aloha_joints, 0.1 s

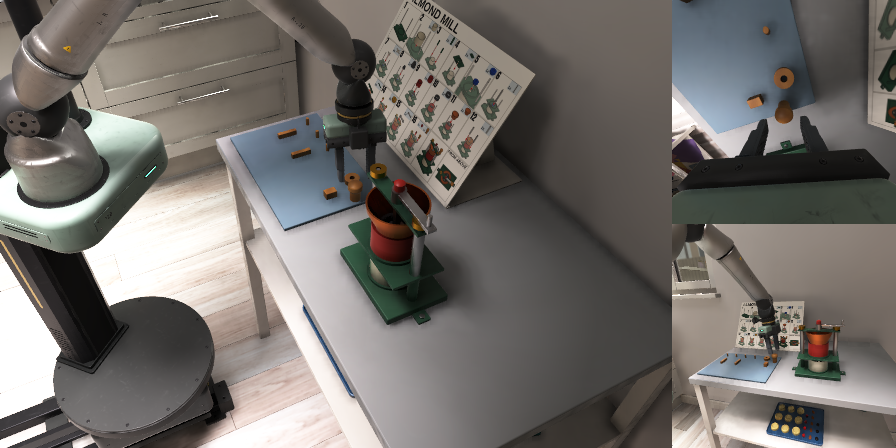R joints -28 40 0 96 -12 44 95, 539 232 76, 7 -12 -99, 85 52 0, 46. Torso joints 491. Camera 821 -591 806, -26 66 -71, 93 36 -1
[-0.493, 0.692, -0.002, 1.684, -0.202, 0.772, 1.657, 0.42, 0.491]

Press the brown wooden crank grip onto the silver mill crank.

[-0.493, 0.695, -0.002, 1.684, -0.202, 0.768, 1.657, 0.42, 0.491]
